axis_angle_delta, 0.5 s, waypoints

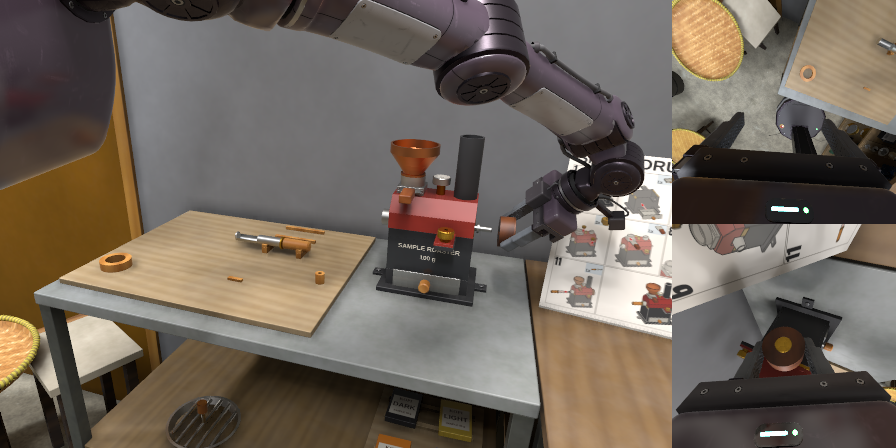R 486 -636 130, 50 50 -70, -86 20 -47, 55. L 462 211 352, 0 0 -100, 0 -100 0, 110. Base. Camera -313 -365 439, 93 5 -36, 6 -100 2

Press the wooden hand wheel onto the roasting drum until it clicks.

right position: 0.7 0.0 -0.2; rotation: 0.27 -0.81 -0.52 2.4; gripper: 4.5
left position: 0.0 0.0 0.0
base: 0.0 0.0 0.0
